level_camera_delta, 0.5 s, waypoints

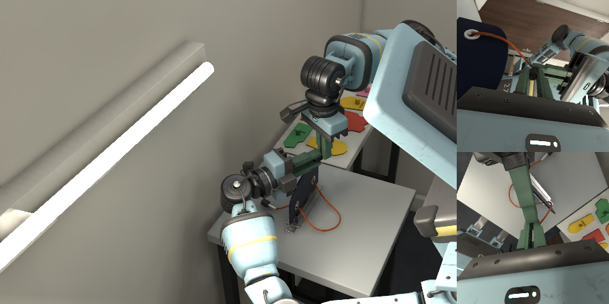R 154 794 966, 4 100 2, -47 0 88, 6. L 129 804 956, 88 -4 47, -3 -100 -3, 17. Base. Camera 969, -5 63 78, 100 9 0

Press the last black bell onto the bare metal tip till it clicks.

R509502505500500499510 L500502501500500499483 B500500500
